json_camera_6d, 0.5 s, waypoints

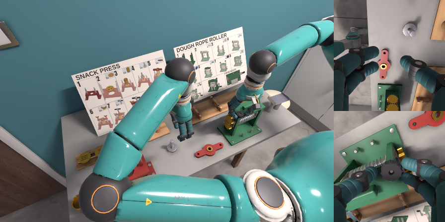R 292 8 717, 4 65 76, -100 6 0, 31, tips 0 -25 146, 12 24 146, -12 24 147. L 43 65 609, 5 66 75, -41 -67 62, 28, tips 0 23 145, 12 -22 147, -12 -22 147. Base. Camera 726, -5 -65 -75
{"right": {"position": [0.292, 0.008, 0.717], "rotation": [0.044, 0.758, -0.650, -0.998, 0.061, 0.004], "gripper": 0.031, "thumb": [0.000, -0.025, 0.146], "index": [0.012, 0.024, 0.146], "middle": [-0.012, 0.024, 0.147]}, "left": {"position": [0.043, 0.065, 0.609], "rotation": [-0.909, 0.340, -0.241, -0.414, -0.666, 0.621], "gripper": 0.028, "thumb": [0.000, 0.023, 0.145], "index": [0.012, -0.022, 0.147], "middle": [-0.012, -0.022, 0.147]}, "base": [0.000, 0.000, 0.000]}

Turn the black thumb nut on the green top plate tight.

{"right": {"position": [0.290, 0.006, 0.719], "rotation": [0.908, 0.296, -0.297, -0.418, 0.699, -0.580], "gripper": 0.031, "thumb": [0.000, -0.025, 0.146], "index": [0.012, 0.024, 0.146], "middle": [-0.012, 0.024, 0.147]}, "left": {"position": [0.043, 0.065, 0.610], "rotation": [-0.909, 0.340, -0.241, -0.414, -0.666, 0.621], "gripper": 0.028, "thumb": [0.000, 0.024, 0.145], "index": [0.012, -0.022, 0.147], "middle": [-0.012, -0.022, 0.147]}, "base": [0.000, 0.000, 0.000]}
